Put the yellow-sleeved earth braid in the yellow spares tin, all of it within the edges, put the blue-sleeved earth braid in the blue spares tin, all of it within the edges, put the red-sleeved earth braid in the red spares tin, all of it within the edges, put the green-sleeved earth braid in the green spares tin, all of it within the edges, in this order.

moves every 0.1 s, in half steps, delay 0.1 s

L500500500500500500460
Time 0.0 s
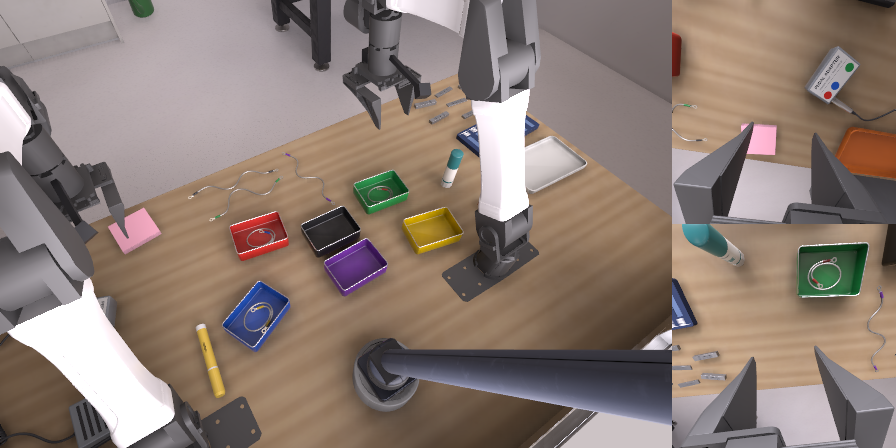C556 R531637410501600498415500448075 L405638332501600499415501448075

R508500504500502500500 L509500496500498500460
R520498511500504500500 L524502488501496502460
R541496520500508500500 L549502476503492500476
R565492533500512500500 L578500465505490504500
R582488540500516500500 L597500457508486504500
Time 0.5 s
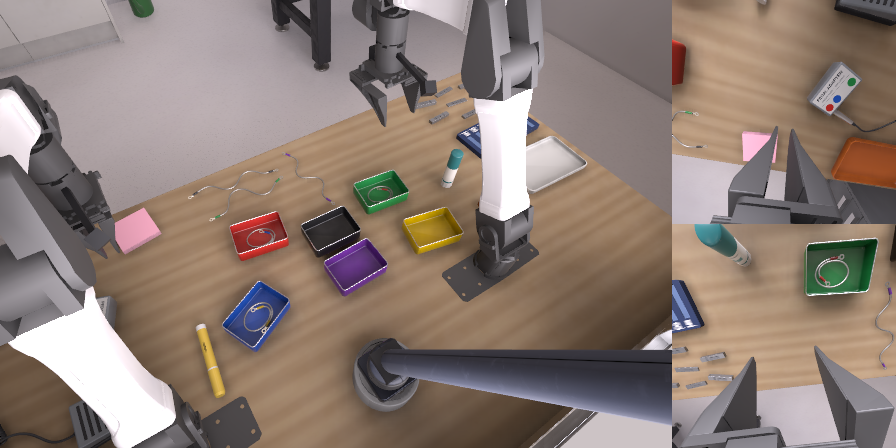C556 R536637413501600498413500451075 L411639329501600499417501444017

R590486545501518502500 L603502452508484504500
R591488546501520502500 L604506449508484504500
R592492548500520500500 L607508450506484505500
R591494546500518500500 L604508449506484505500
R589494543501518502500 L604510449505484504500
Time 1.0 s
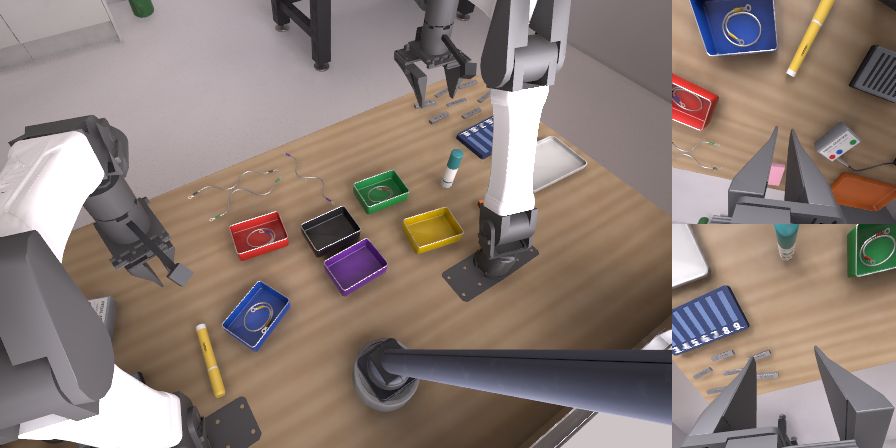C556 R559635424501600499406500466075 L438640317498600505425501434017

R573496534501516502500 L599518450505484504500
R552498525503510500500 L594526453506484505500
R533500516503506500500 L577530461506486505500
L551526472
L527518483504496502500
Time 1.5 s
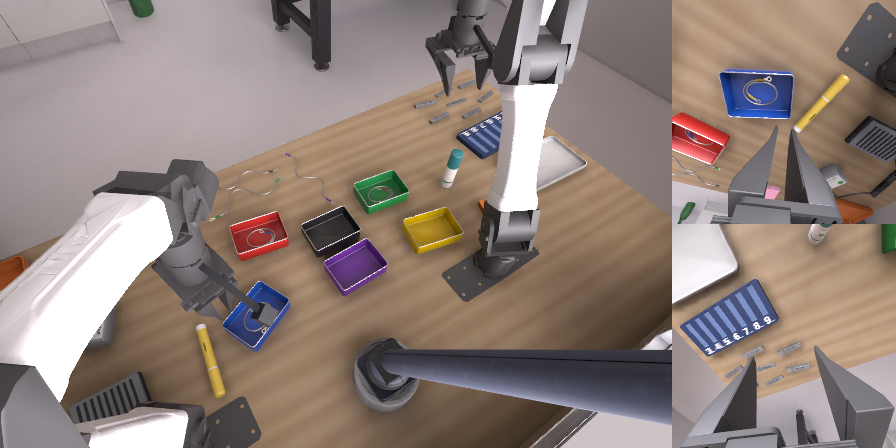C556 R572633430500600502403501476075 L460645306495600508433502425017

L511508492
hold
L500502500
hold
L504506502500494500500
L508514504502484499500
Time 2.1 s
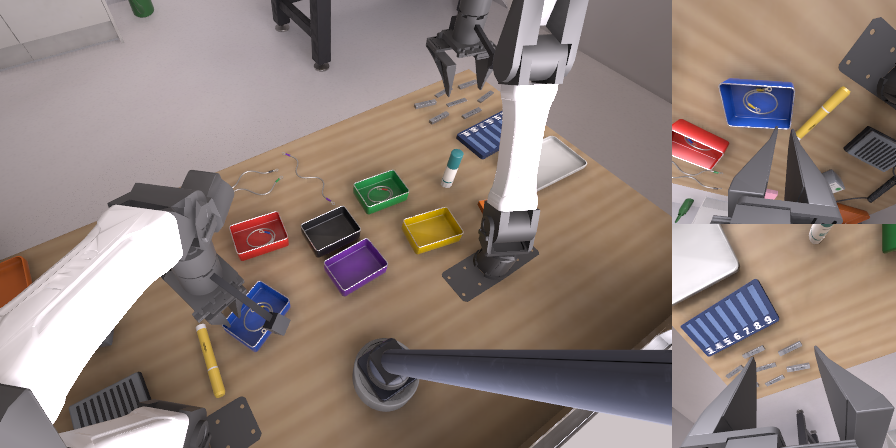C556 R572633430500600502403501476075 L463647305494599509434503425017

L512528506502478499500
L513540505502476499500
L511548505500482500500
L504554502
L500554500
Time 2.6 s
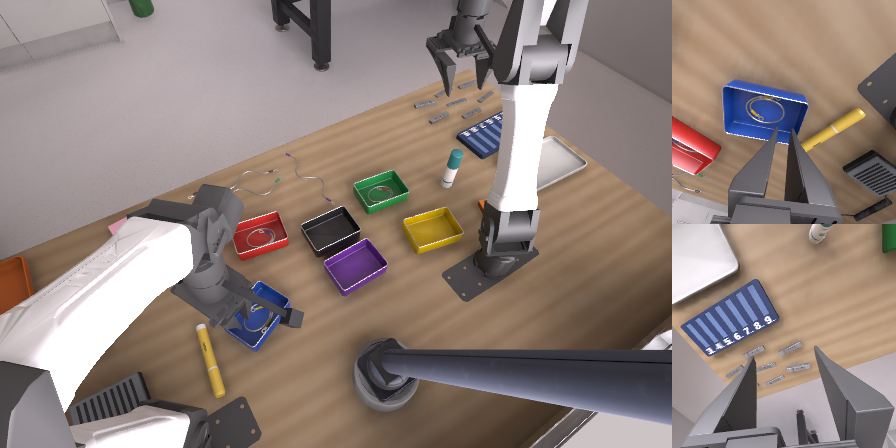C556 R572633430500600502403501476075 L466654307494599509447505415017

L499546498
L499538498
L498530497
L498522497
L498518497498500501483
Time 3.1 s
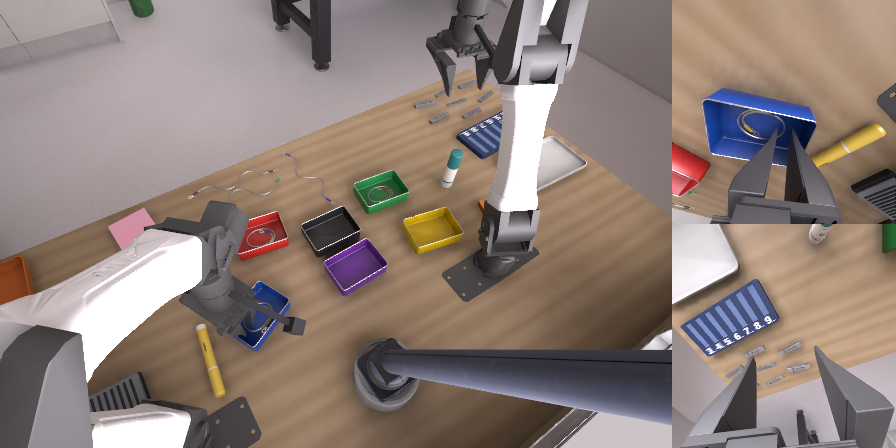C556 R572633430500600502403501476075 L466662307494599510447505415017

hold
hold
hold
hold
L498510497
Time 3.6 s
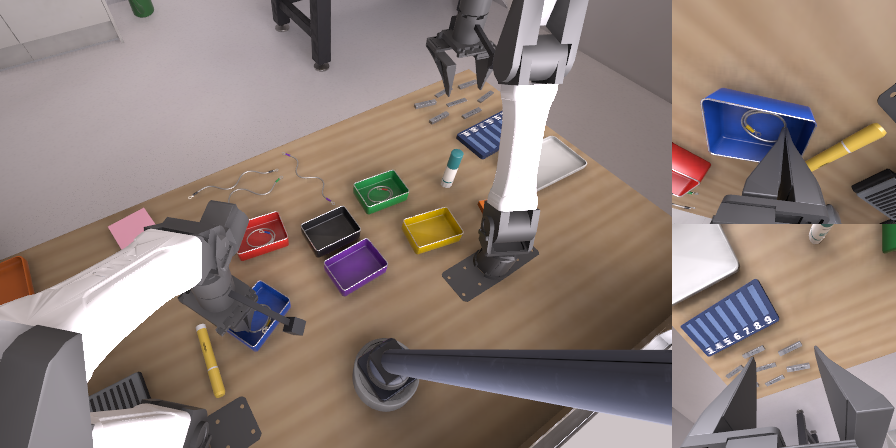C556 R572633430500600502403501476075 L466662307495599510447505415001

L498498497
L497474500
L498446501
L500422503
L498410504503498500500
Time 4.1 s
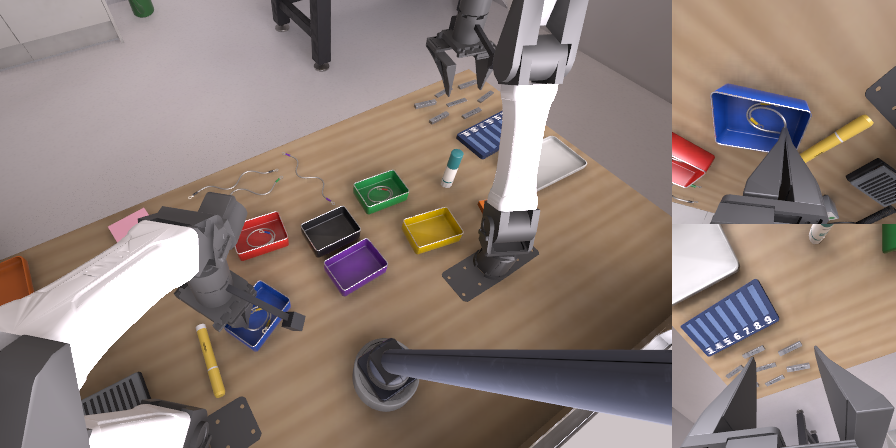C556 R572633430500600502403501476075 L466656306494600508447503415000

L501418504
L501440502
L500464500
hold
L498490501
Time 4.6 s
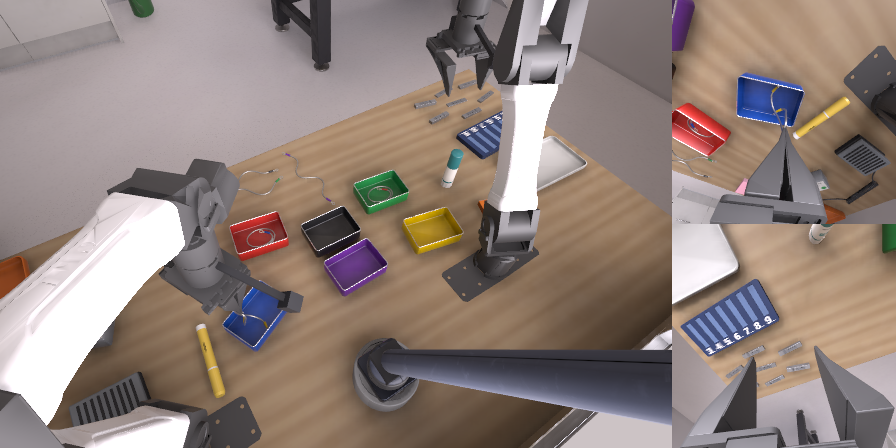C556 R572633430500600502403501476075 L466642307494600508448504415000

L500492503
hold
hold
hold
hold
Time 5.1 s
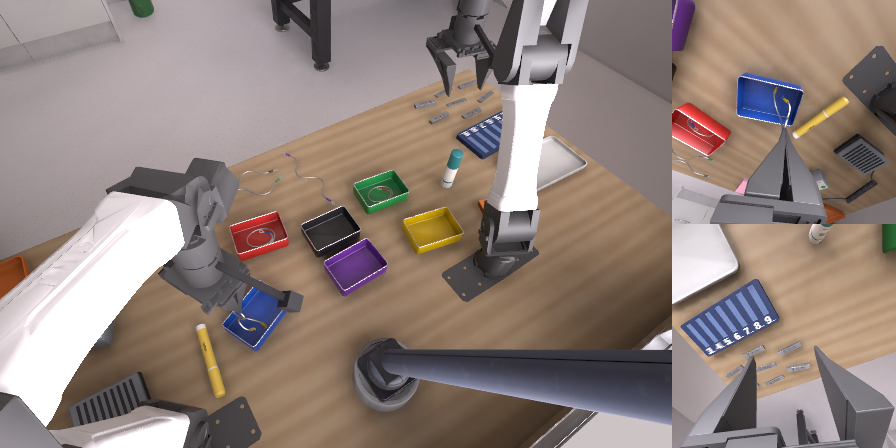C556 R572633430500600502403501476075 L466642307494600508448504415000

hold
hold
hold
hold
hold
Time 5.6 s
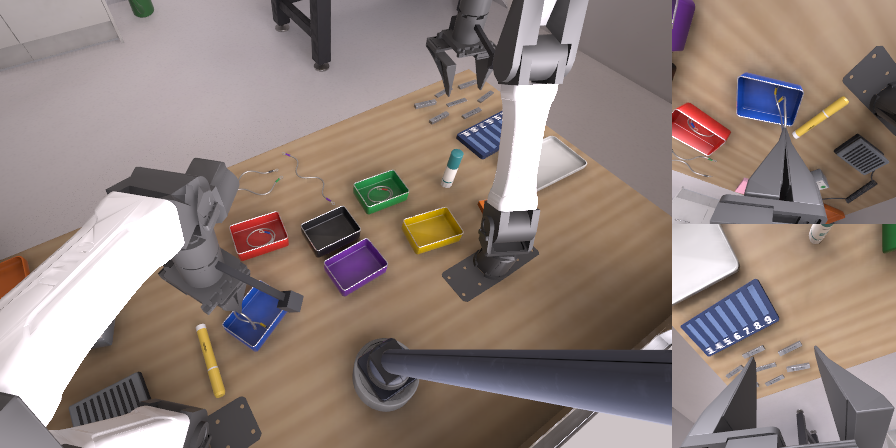C556 R572633430500600502403501476075 L466642307494600508448504415000

hold
hold
hold
hold
hold
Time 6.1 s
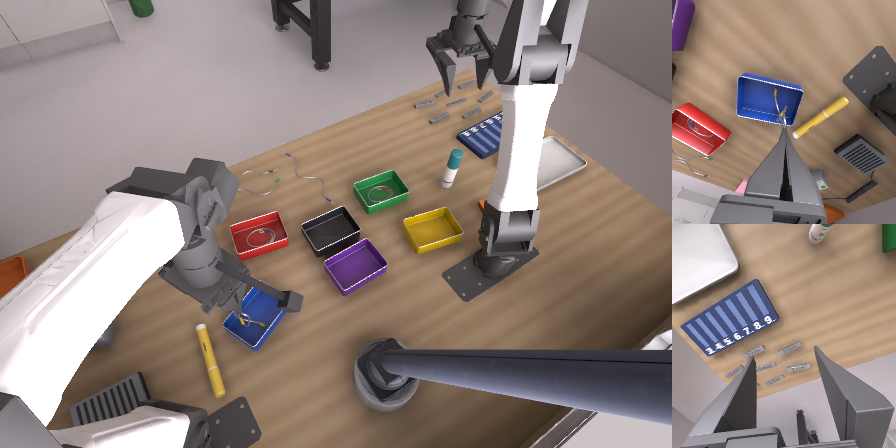C556 R572633430500600502403501476075 L466642307494600508448504415000

hold
hold
hold
hold
hold
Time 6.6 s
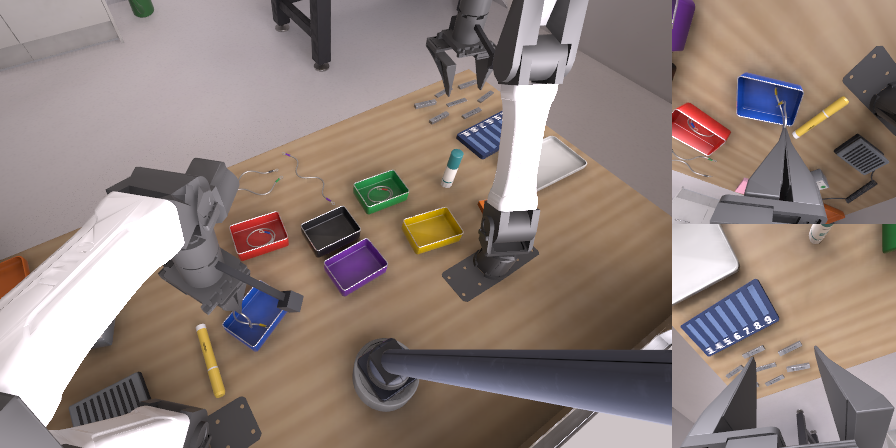C556 R572633430500600502403501476075 L466641307494600508448504415000

hold
hold
hold
hold
hold
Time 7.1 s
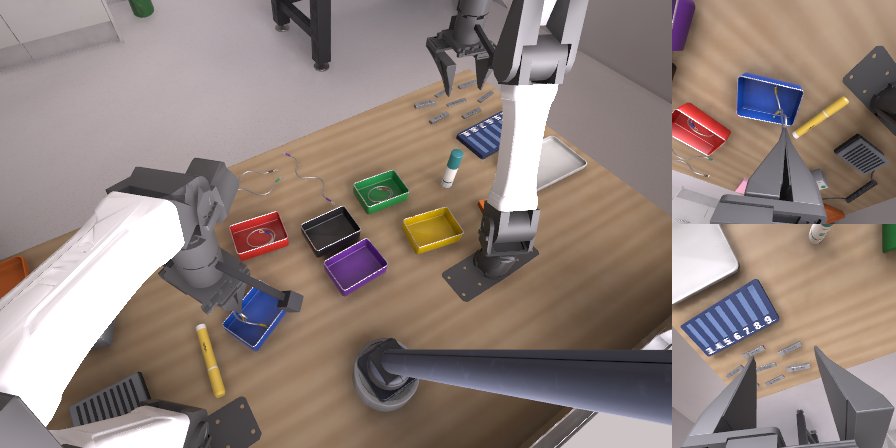C556 R572633430500600502403501476075 L466641307494600508448504415000

hold
hold
hold
hold
hold
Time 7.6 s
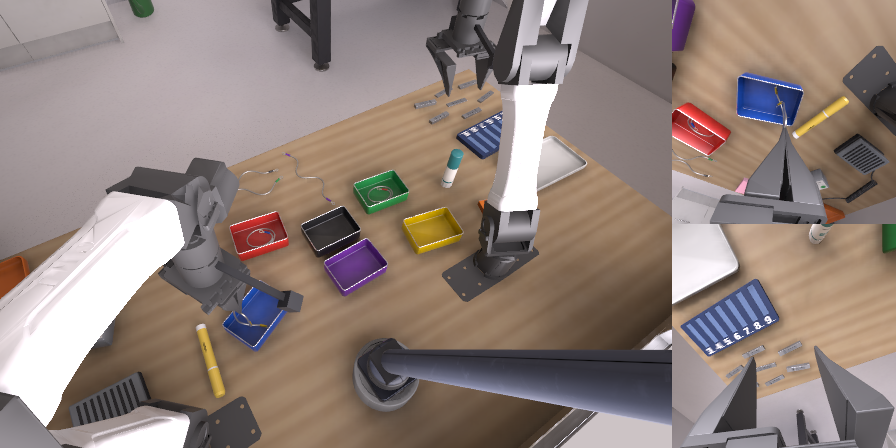C556 R572633430500600502403501476075 L466641307494600508448504415000

hold
hold
hold
hold
hold
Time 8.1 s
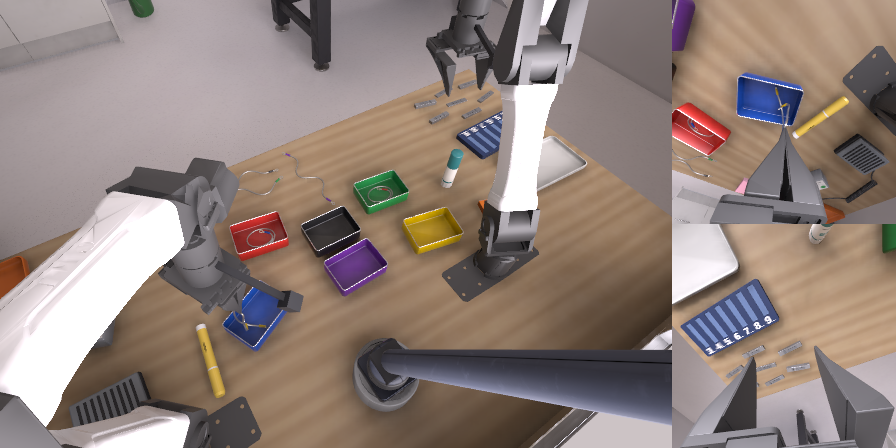C556 R572633430500600502403501476075 L466641307494600508448504415000

hold
hold
hold
hold
hold
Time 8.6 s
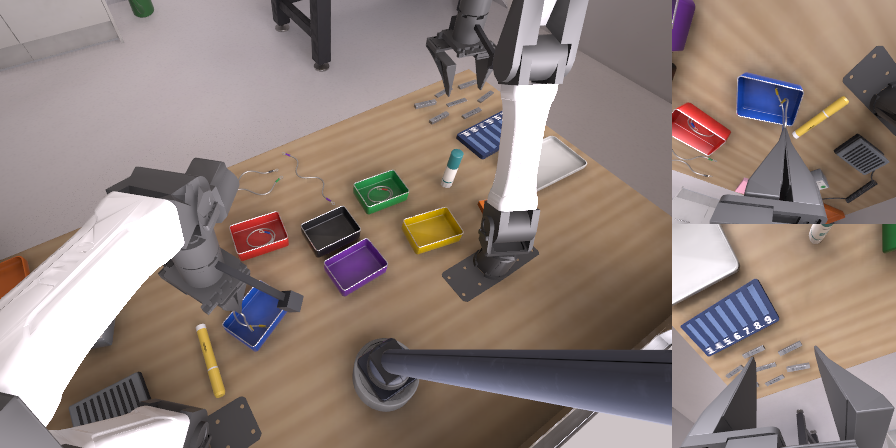C556 R572633430500600502403501476075 L466641307494600508448504415000

hold
hold
hold
hold
L500486503503500500500
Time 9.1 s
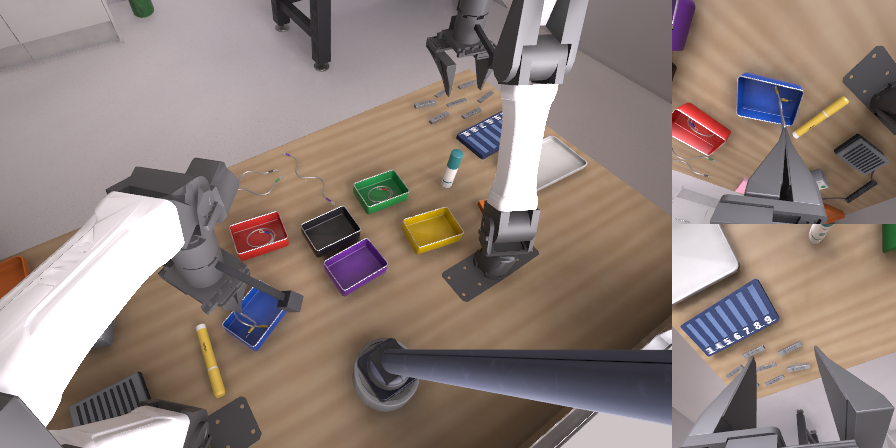C556 R572633430500600502403501476075 L466641307494600508448504415000

L502476503504502499500
L505458504508504497500
L506442505508506494500
L511420505509510491500
L520406508510512490500
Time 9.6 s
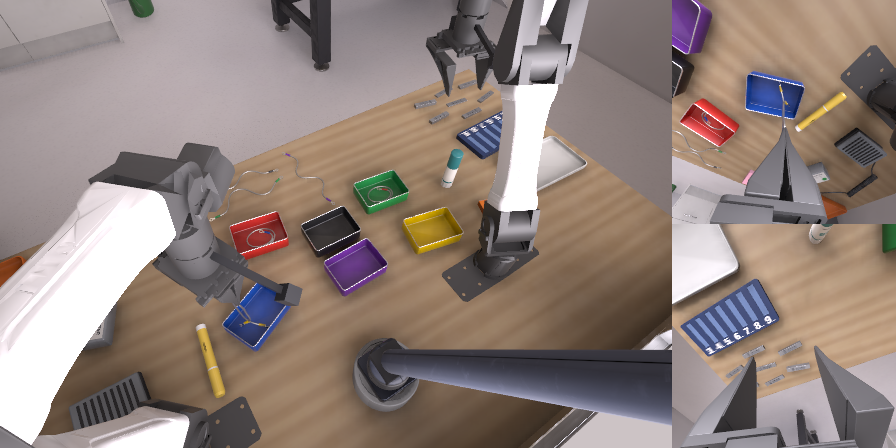C556 R572633430500600502403501476075 L467631308497599512445509417000

L548416520512514489500
L576440535514514488500
L597472547511514488500
L604490554511512488500
L610498560514512488500
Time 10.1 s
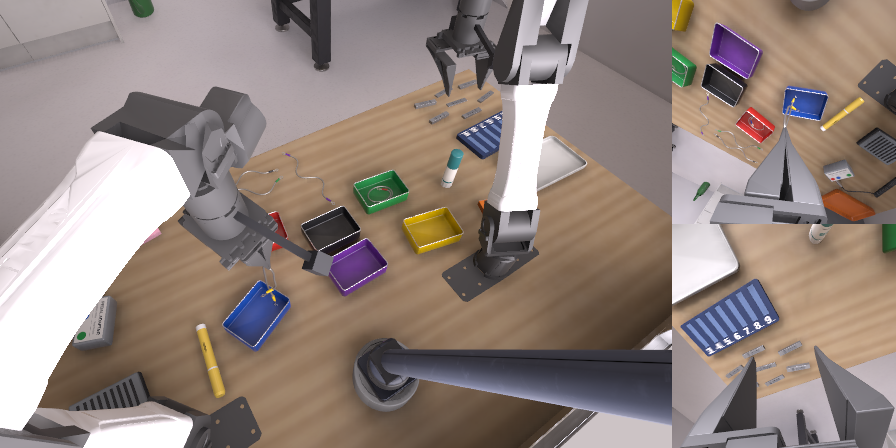C556 R572633430500600502403501476075 L482619315507597522438521424000

L615498563515512487500
L615498563514512488500
L614500562514512488500
L613502560514512488500
L610502560514512488500
